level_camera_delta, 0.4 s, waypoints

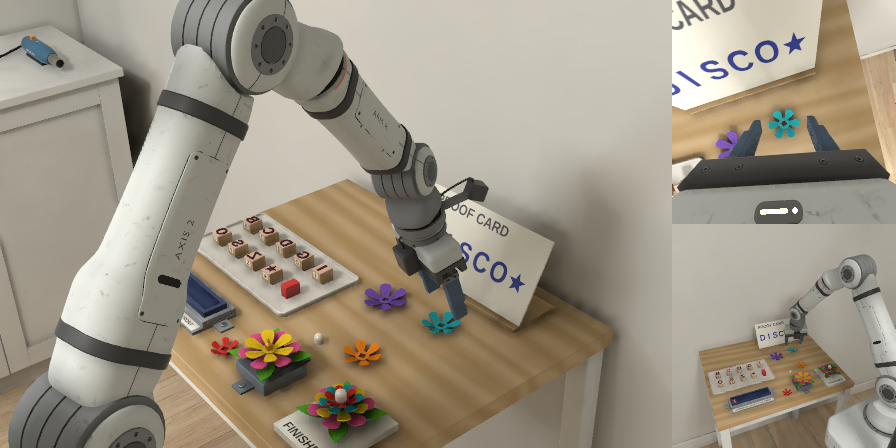R 122 755 1092, 26 96 12, 42 0 -91, 65. Base. Camera 810, -2 50 87, 100 4 0

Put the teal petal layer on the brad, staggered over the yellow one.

R498527501500499499500 B500500500
